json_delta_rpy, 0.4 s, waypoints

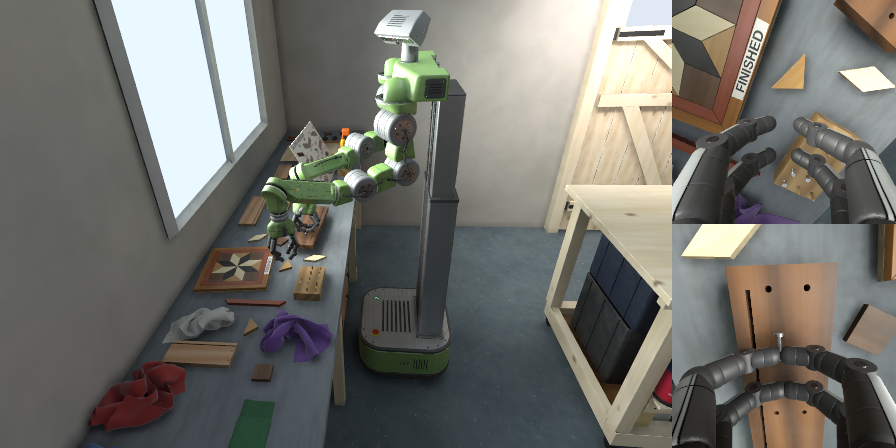R 430 179 873, 1 0 -100, 100 -7 1, 0, tips 18 -10 130, 18 4 130, -18 5 131, -18 -6 131. L 462 421 922, 0 0 -100, -87 -49 0, 16, tips 18 16 146, 18 -16 147, -18 -15 146, -18 16 146. Base. Camera 114 1541 1729, 12 -85 -51, -99 -11 -5

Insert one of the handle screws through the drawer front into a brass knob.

{"right": {"position": {"x": 2.1, "y": -0.9, "z": 39.2}, "rotation": {"roll": 0.0, "pitch": -0.3, "yaw": 0.2}, "thumb": {"thumb_x": 0.0, "thumb_y": 2.2, "thumb_z": -1.1}, "index": {"index_x": 0.0, "index_y": -4.3, "index_z": -2.6}, "middle": {"middle_x": 0.0, "middle_y": -6.2, "middle_z": -3.5}, "ring": {"ring_x": 0.0, "ring_y": 5.1, "ring_z": -3.0}}, "left": {"position": {"x": 1.0, "y": -1.8, "z": 0.8}, "rotation": {"roll": -0.4, "pitch": -0.1, "yaw": 0.3}, "thumb": {"thumb_x": 0.0, "thumb_y": -0.2, "thumb_z": -0.1}, "index": {"index_x": 0.0, "index_y": -0.1, "index_z": 0.0}, "middle": {"middle_x": 0.0, "middle_y": -0.1, "middle_z": 0.0}, "ring": {"ring_x": 0.0, "ring_y": 0.1, "ring_z": 0.0}}}
